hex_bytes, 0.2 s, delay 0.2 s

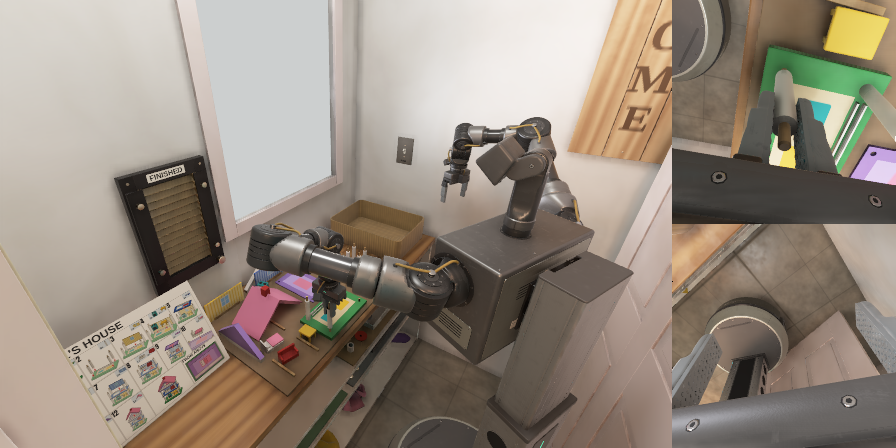R 510 583 1311, 0 100 0, 87 0 49, 110. L -31 804 840, 0 100 0, -81 0 59, 17. Base. Camera 924, -1 48 88, 100 1 0

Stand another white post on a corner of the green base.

8008008008008008000007FF7FE835800800800EC0800800800
